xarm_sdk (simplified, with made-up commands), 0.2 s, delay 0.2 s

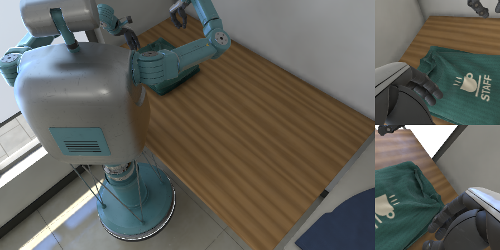R 512 -310 1053, -10 -18 -98, 49 85 -21, 12, tips 15 33 124, 21 60 125, 4 60 126. L 362 -113 1043, -27 -36 -90, -95 -5 30, 50, tips 15 -14 125, 21 -79 125, 4 -79 125. Base. Camera -680 -431 1888, 59 7 -80, 4 -100 -6
right.set_servo_cartesian([512.5, -309.5, 1052.8, -168.1, 0.1, 150.1])
right.set_gripper_position(108)
right.move_thumb(14.9, 32.9, 124.2)
right.move_index(20.7, 60.3, 125.2)
right.move_middle(4.2, 59.9, 125.6)
left.set_servo_cartesian([362.2, -113.5, 1042.6, 161.2, -19.0, -80.8])
left.set_gripper_position(441)
left.move_thumb(15.1, -14.2, 124.6)
left.move_index(21.2, -79.1, 125.4)
left.move_middle(3.9, -78.9, 125.3)
base.move(0.0, 0.0, 0.0)

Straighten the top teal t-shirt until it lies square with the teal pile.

right.set_servo_cartesian([513.1, -309.1, 1052.1, -168.0, 0.0, 150.1])
right.move_thumb(15.6, 33.6, 124.9)
right.move_index(20.8, 60.9, 125.5)
right.move_middle(4.2, 59.8, 125.6)
left.set_servo_cartesian([362.9, -113.1, 1042.5, 161.1, -19.0, -80.8])
left.move_thumb(15.2, -14.3, 124.6)
left.move_index(21.2, -79.2, 125.4)
left.move_middle(3.9, -78.8, 125.3)
base.move(16.3, 14.7, -0.2)
